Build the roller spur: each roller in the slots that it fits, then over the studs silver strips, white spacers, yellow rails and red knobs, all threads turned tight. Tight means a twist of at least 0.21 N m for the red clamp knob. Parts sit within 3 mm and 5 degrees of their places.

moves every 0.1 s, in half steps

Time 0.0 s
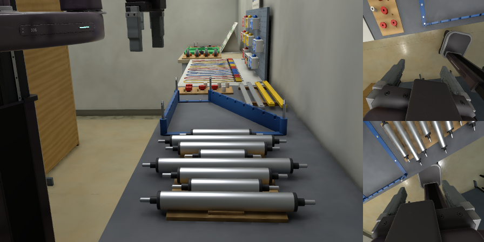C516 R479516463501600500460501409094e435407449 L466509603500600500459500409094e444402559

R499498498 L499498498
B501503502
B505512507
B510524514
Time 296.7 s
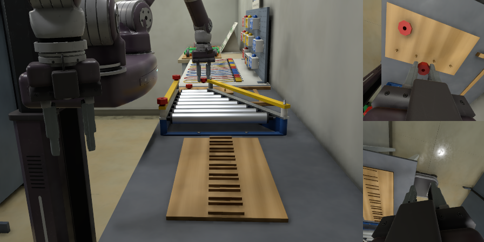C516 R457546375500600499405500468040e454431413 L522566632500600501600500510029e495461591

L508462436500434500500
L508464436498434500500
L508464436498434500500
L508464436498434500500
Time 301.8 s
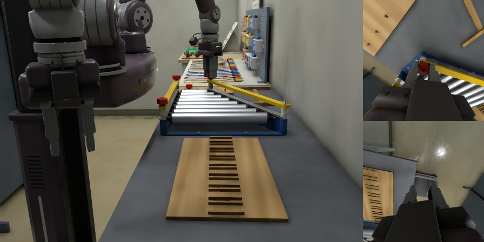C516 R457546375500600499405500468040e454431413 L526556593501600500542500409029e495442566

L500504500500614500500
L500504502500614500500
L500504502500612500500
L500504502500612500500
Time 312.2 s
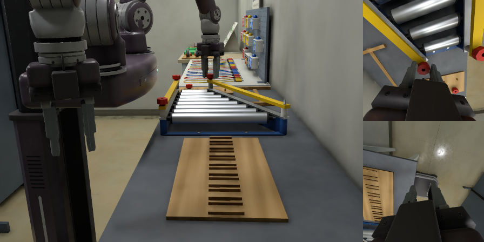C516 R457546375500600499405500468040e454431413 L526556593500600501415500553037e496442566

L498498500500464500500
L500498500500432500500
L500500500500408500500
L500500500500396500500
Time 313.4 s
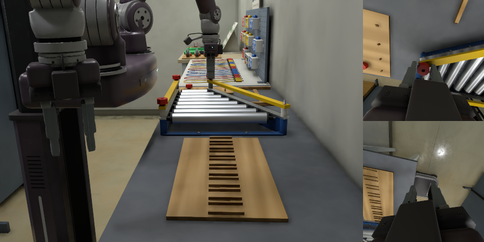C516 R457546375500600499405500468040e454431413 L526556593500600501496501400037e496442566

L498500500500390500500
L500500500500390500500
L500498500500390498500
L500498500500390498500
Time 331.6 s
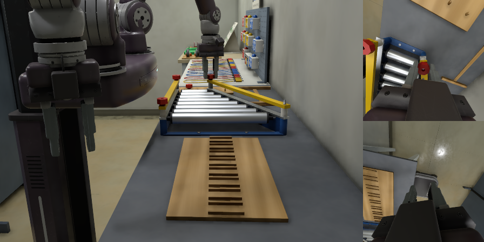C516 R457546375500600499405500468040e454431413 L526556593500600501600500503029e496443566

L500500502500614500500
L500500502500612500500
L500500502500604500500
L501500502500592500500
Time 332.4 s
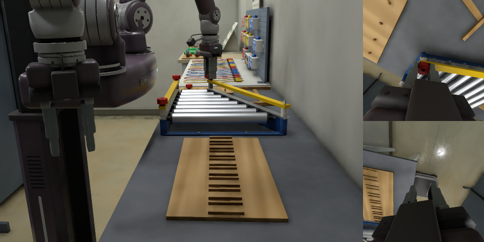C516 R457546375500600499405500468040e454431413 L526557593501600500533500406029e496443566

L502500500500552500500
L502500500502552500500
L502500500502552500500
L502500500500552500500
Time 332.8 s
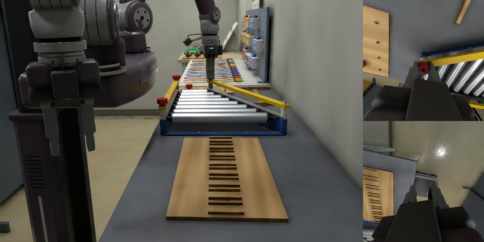C516 R457546375500600499405500468040e454431413 L526557593500600500495500400029e496443566

L502500500500552500500
L502500500502552500500
L502500500502552500500
L502500500500552500500
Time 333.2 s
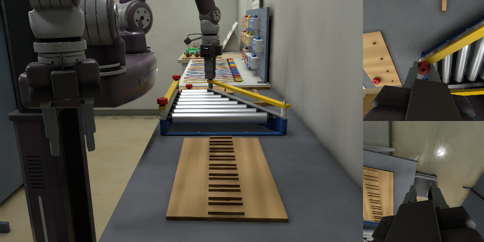C516 R457546375500600499405500468040e454431413 L526557593500600500458500409029e496443566

L502500500500544500500
L502500500500532500500
L502500500500524498500
L500500500500520498500
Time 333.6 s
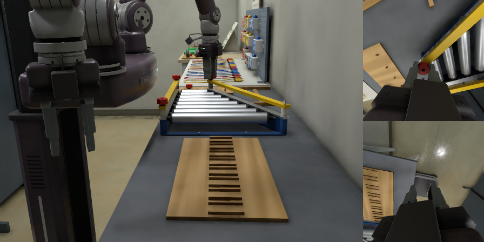C516 R457546375500600499405500468040e454431413 L526557593500600500439500420029e496443566

L500500500500498500500
hold
hold
hold
hold
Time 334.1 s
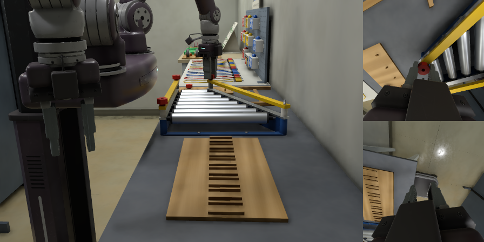C516 R457546375500600499405500468040e454431413 L526557593500600500440500420029e496443566

L500500500500498500510
L500500500500498500509
hold
hold
L500498500
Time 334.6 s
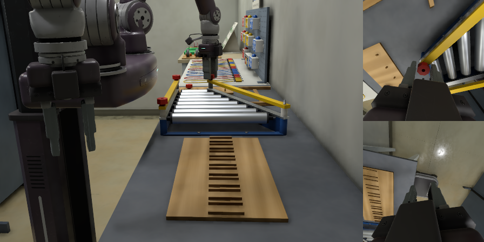C516 R457546375500600499405500468040e454431413 L526557593500600500441500419038e496443566

L500486502
L497470503500500500504
L491462520500496500500
L483460541500490500500
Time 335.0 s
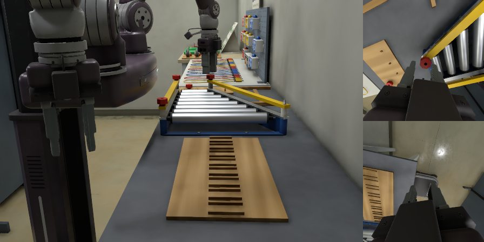C516 R457546375500600499405500468040e454431413 L525551596501600500443501418042e493440566

L477470566500484500500
L470486585500482500500
L466504594500482502500
L466516594501480502500
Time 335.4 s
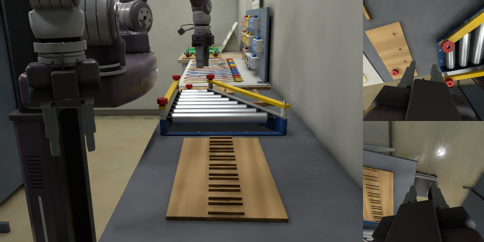C516 R457546375500600499405500468040e454431413 L519548612501600500452500412042e490442573

L466524594502480500500
L466528592502480500500
L466532592502480500500
L467534591502480500500
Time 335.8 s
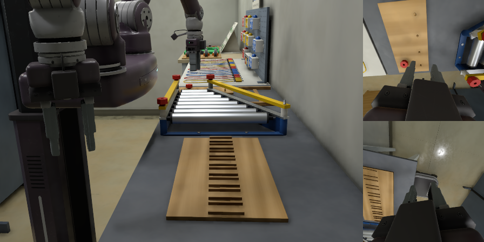C516 R457546375500600499405500468040e454431413 L511555634500600499468499405042e488451586

L470532585502482500500
L472530577504484501500
L478526562504486501500
L484520546502490500500
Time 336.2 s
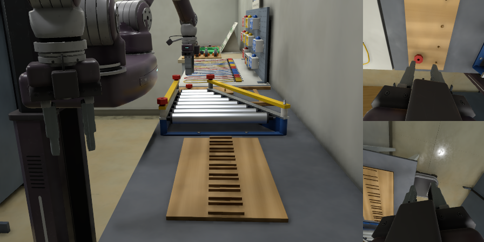C516 R457546375500600499405500468040e454431413 L506561650500600500479499402042e485462597

L489516526
L495512513502498499500
L499508504
L500502500502500500500
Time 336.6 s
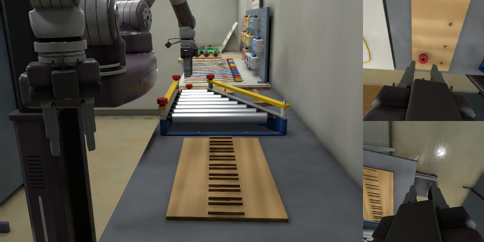C516 R457546375500600499405500468040e454431413 L505563653500600500480500402042e485466600

hold
hold
hold
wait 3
L500512498500498500500
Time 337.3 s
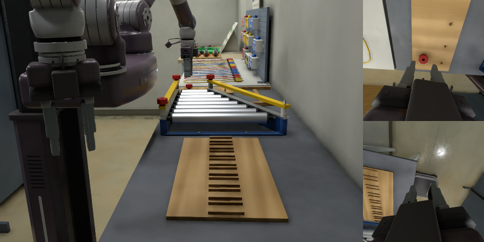C516 R457546375500600499405500468040e454431413 L505563653500600501480501402042e485466600

L502530499
L502546499
L502550499
L502540499
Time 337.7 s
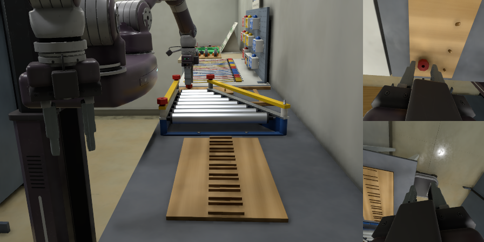C516 R457546375500600499405500468040e454431413 L506573653500600500481500402042e486472602

L500524498
L500512498
hold
L500500498
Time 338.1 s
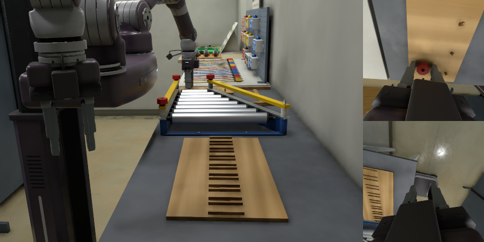C516 R457546375500600499405500468040e454431413 L506576653500600500481500402042e486475603

hold
L498498500500498500500
hold
L500498498
L500498498500500500460
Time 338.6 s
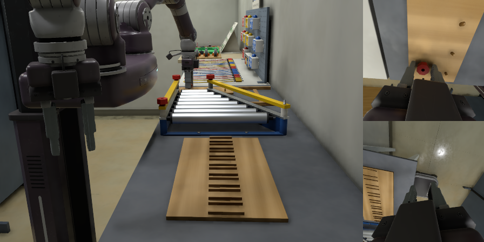C516 R457546375500600499405500468040e454431413 L506576653500600500482500402042e486475603

L500498498500500500460
L500498500500500500463
hold
L500496498
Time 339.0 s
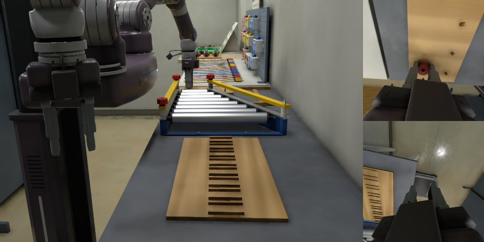C516 R457546375500600499405500468040e454431413 L506576653500600500482500402029e486475603

L502482492
L508468485
L522462464500490500500
L535462443500480500500
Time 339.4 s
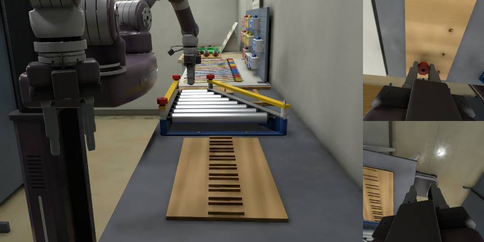C516 R457546375500600499405500468040e454431413 L509570648500600501487501401029e487469600

L547462427500472500500
L554464417498468500500
L558464412498468500500
L556466409498466500500
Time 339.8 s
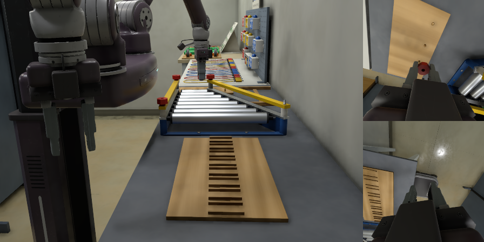C516 R457546375500600499405500468040e454431413 L521563630500600502510502400029e493458589

L556466409498466500500
L556466409498466500500
L553470406498466500500
L550474403498466500500
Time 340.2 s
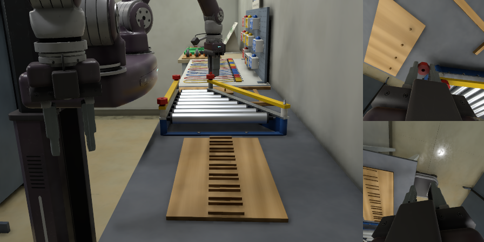C516 R457546375500600499405500468040e454431413 L532556610500600502535502406029e498450576

L546478402496466499500
L540482399496466499500
L535486395498466500500
L533488395498466500500
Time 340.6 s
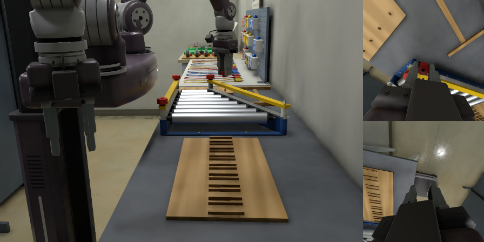C516 R457546375500600499405500468040e454431413 L540553588500600502557501418029e502444564

L531490394498466500500
L530490392498466500500
L530490392498466500500
L531490394496466499500
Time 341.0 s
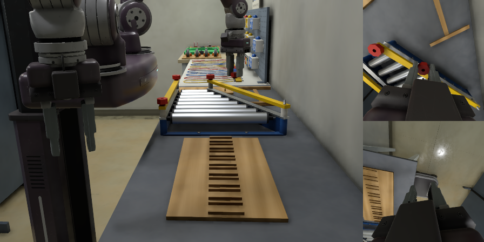C516 R457546375500600499405500468040e454431413 L547551565500600502576501435029e504441551

L531492394496466499500
L531490394498466500500
L531490394498466500500
L529490394496466499500
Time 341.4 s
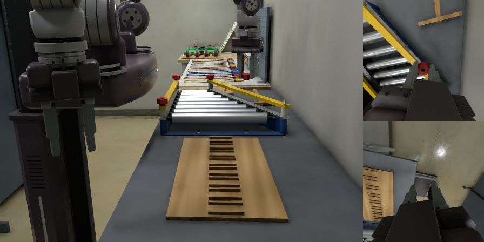C516 R457546375500600499405500468040e454431413 L553549543500600501590500456029e506440540

L529490394496466499500
L531490394498466500500
L531490394498466500500
L531490394498466500500
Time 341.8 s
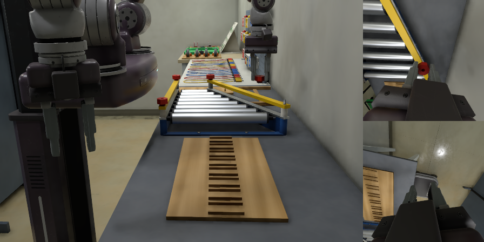C516 R457546375500600499405500468040e454431413 L559547523500600501597500477029e509442528

L531490394498466500500
L531492394498466500500
L530492398499468498500
L528492408499470498500
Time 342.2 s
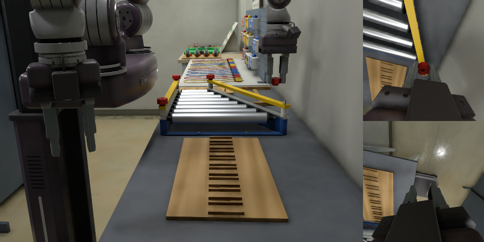C516 R457546375500600499405500468040e454431413 L566545498500600501600500504029e513446517

L521492425498474500500
L517494442498480500500
L509496463498488500500
L505496479498494500500
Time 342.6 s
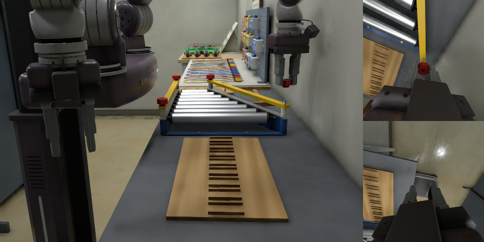C516 R457546375500600499405500468040e454431413 L569544486500600500599500517029e515450510

L502498490
L500498498498498500500
hold
hold
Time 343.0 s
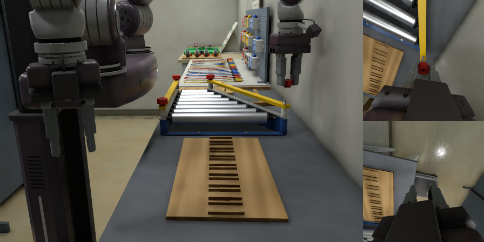C516 R457546375500600499405500468040e454431413 L569544485500600499598500518029e515451510

hold
hold
hold
L497498505
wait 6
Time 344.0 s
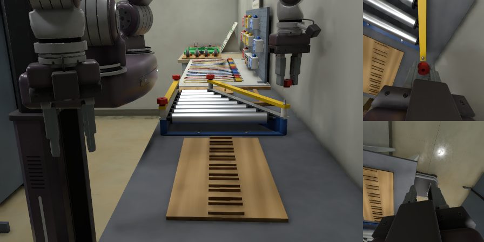C516 R457546375500600499405500468040e454431413 L569544486500600499598500518029e515450510

L498514501
L496530501500500498500
L495536503
L495532503
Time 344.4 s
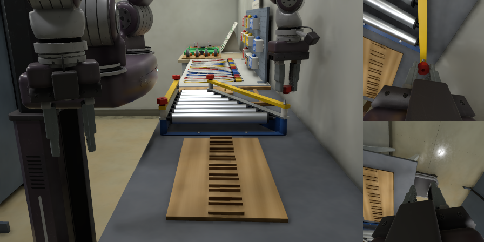C516 R457546375500600499405500468040e454431413 L569550486501600500598499518029e516453509

L498524501
L498518501
L498514501
L498514501
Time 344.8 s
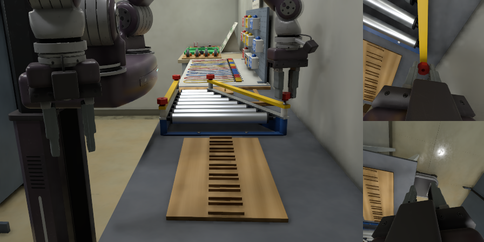C516 R457546375500600499405500468040e454431413 L568554486501600500598499518029e518455509

L500508502
hold
L500502500
hold
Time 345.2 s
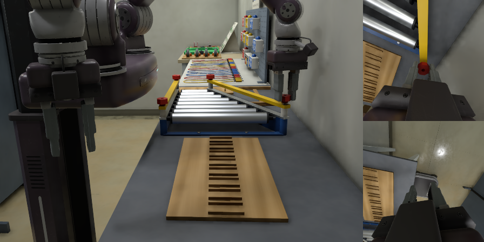C516 R457546375500600499405500468040e454431413 L568555486501600500598499518029e518456509

hold
hold
L500502500500534500500
L500502500500568500500
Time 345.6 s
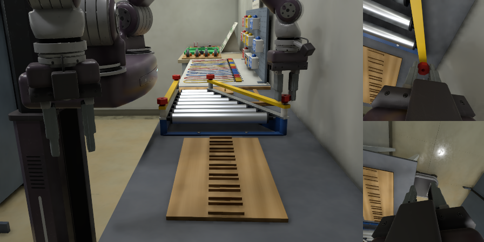C516 R457546375500600499405500468040e454431413 L568555486500600500600500501029e518456509

L500502500500592500500
L500502500500606500500
L500502500500612500500
L498502500500612500500
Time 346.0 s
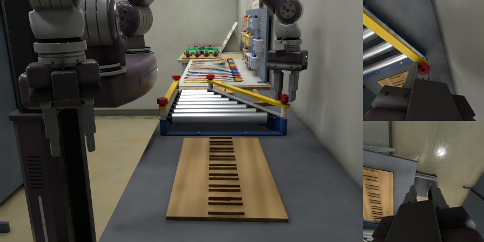C516 R457546375500600499405500468040e454431413 L568555486501600500572500431029e518456509

L498502501500612500500
L498502501500612500500
L498502501500612500500
L498502501500614500500
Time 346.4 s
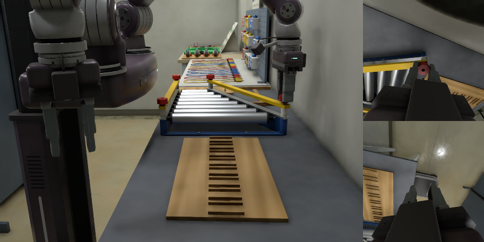C516 R457546375500600499405500468040e454431413 L568555486501600500498500400029e518456509

L498502501500614500500
L498502501500612500500
L498502501500612500500
L498502501500612500500
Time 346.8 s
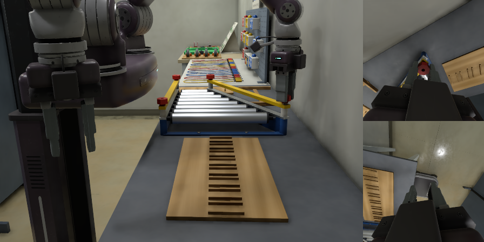C516 R457546375500600499405500468040e454431413 L568555486501600500425500434029e518456509

L500502502500614500500
L500502502500614500500
L500502502500612500500
L500502502500610500500
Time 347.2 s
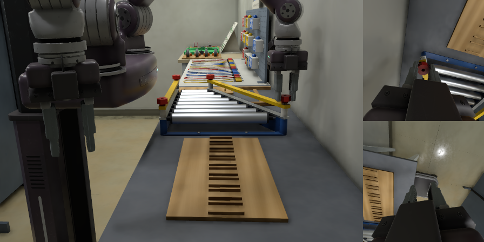C516 R457546375500600499405500468040e454431413 L568555486501600500401501511029e518456509

L500502502500598500500
L500502502500578500500
L500502502500546500500
hold
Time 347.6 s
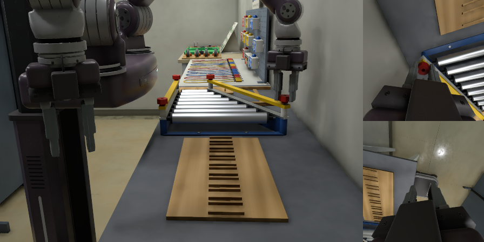C516 R457546375500600499405500468040e454431413 L568555486501600500417501555029e518456509

hold
hold
L500498502
hold
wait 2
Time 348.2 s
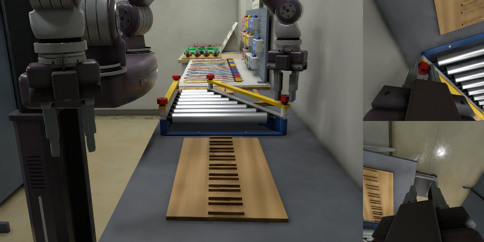C516 R457546375500600499405500468040e454431413 L568555486501600500417501555029e518456509

L500500502500500500510
L500500502500500500508
hold
hold
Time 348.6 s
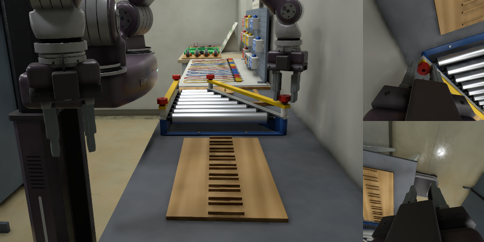C516 R457546375500600499405500468040e454431413 L568556486500600500417500555037e518456509

L498498501500488500500
L498498501500456500500
L500500502500426500500
L500498502500404500500
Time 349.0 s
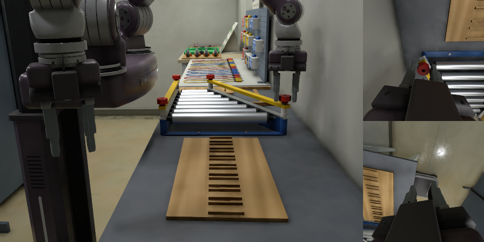C516 R457546375500600499405500468040e454431413 L568556486500600500402500519037e518456508

L500498502500392500500
L498498501500388498500
L497498503500388498500
L497496503498390500500
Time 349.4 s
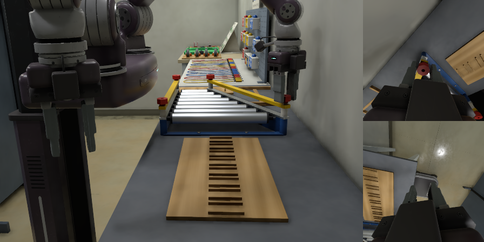C516 R457546375500600499405500468040e454431413 L568555486501600500420501440037e518456508

L498498501498388500500
L500498502500388500500
L500498502500388502500
L498498501498388500500
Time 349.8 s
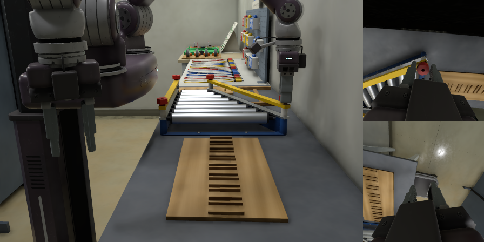C516 R457546375500600499405500468040e454431413 L568555486501600500480500402037e518456508

L498498501498388500500
L498498501500388500500
L500498502500388500500
L500498502498388500500
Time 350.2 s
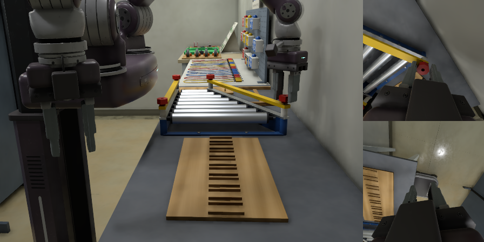C516 R457546375500600499405500468040e454431413 L568555486501600500560500420037e518456508

L500498502498388500500
L497500503500390500500
L498500501500396500500
L498498501500408500500
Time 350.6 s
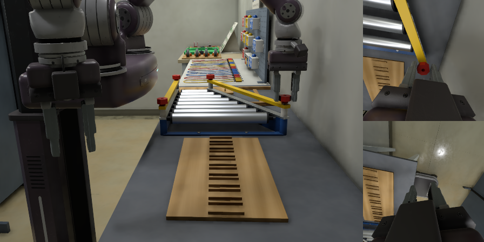C516 R457546375500600499405500468040e454431413 L568555486500600500599500488037e518456509

L500498502500432500500
L500498502500466500500
L500498502500490498500
hold
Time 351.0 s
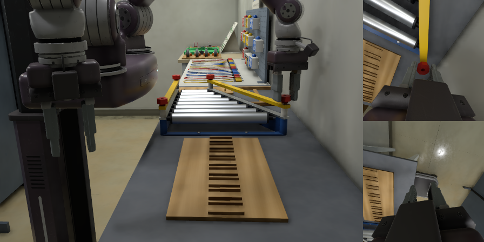C516 R457546375500600499405500468040e454431413 L568555486501600500598499520037e518456508

hold
L497498503498500500463
hold
L499498504500500500500
hold
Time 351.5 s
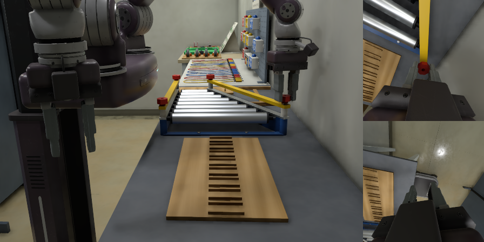C516 R457546374500600499405500468040e454431413 L568555486501600500598499520029e518456509

L500498502500514500500
L500498502500544500500
L500498502500574500500
L499498504500596500500
